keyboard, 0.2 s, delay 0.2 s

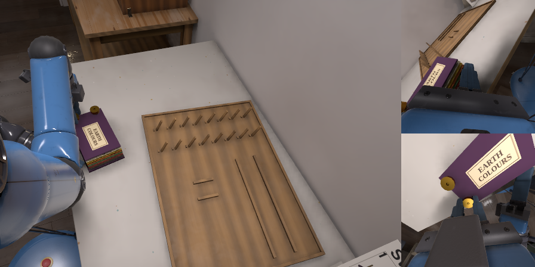R -290 680 518, 1 100 -1, 3 -1 -100, 24. L -253 721 381, 91 35 -22, -40 66 -63, 0. Base. Camera 758, 9 81 58, 99 -11 0

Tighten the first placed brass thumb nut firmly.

R> s1 z11
